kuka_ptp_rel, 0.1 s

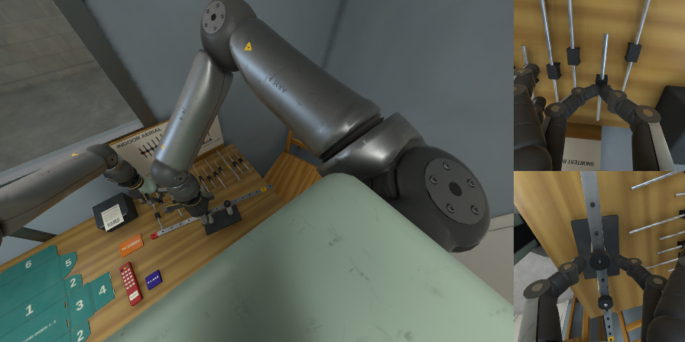R joints 106 0 -132 113 -47 -3 -149, 405 -12 134, 6 -1 -100, 97 -24 6, 32, tips 0 -26 145, 23 101 131, 0 24 147, -23 100 131. L joints 80 16 -112 61 -62 6 48, 612 127 63, -1 -6 -100, -1 100 -6, 0, tips 0 9 144, 23 -78 145, 0 -7 147, -23 -78 145. Torso joints 828. Base. Camera 113 -41 761, 43 -32 -84, -59 -81 0

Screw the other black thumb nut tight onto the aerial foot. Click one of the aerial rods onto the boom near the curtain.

R: PTP_REL {A1 -0.04, A2 -0.04, A3 -0.01, A4 -0.12, A5 0.01, A6 0.04, A7 -0.05}
R: GRIP(30.3)
R: SET_thumb({thumb_x 0.0, thumb_y 1.4, thumb_z 0.0})
R: SET_middle({middle_x 0.0, middle_y -1.6, middle_z 0.0})
